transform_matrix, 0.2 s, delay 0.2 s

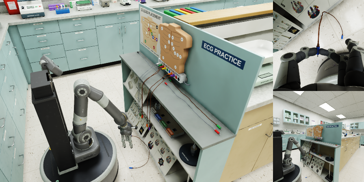R 440 -12 283, 30 13 -95, -56 -78 -28, 4, tips 0 -16 158, 30 94 176, 0 11 160, -30 94 176. Base. Camera 4 -1159 1580, 33 76 -56, 91 -42 -2
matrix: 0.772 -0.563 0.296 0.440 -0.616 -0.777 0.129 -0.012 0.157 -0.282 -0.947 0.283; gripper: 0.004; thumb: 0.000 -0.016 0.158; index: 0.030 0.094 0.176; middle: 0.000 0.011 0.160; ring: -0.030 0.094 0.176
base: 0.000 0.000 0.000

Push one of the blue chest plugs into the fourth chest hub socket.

matrix: 0.772 -0.563 0.295 0.440 -0.616 -0.777 0.129 -0.012 0.157 -0.282 -0.947 0.323; gripper: 0.000; thumb: 0.000 -0.012 0.156; middle: 0.000 0.004 0.156; ring: -0.030 0.095 0.176
